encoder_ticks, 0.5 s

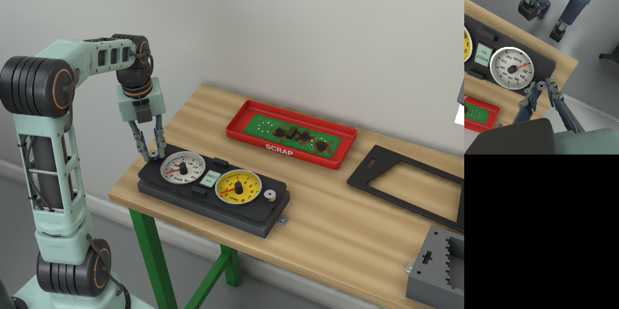R joints -25 8 -4 115 1 57 152, 396 149 59, 0 0 -100, -76 65 0, 22. Torso joints 256. Base. Camera -358 -755 1163, 53 47 -70, 59 -80 -9
1758,2140,2007,3358,2055,2695,3781,22,256,0,0,2048

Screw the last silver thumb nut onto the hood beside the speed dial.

1789,2140,2041,3358,2049,2695,3404,36,256,0,0,2048
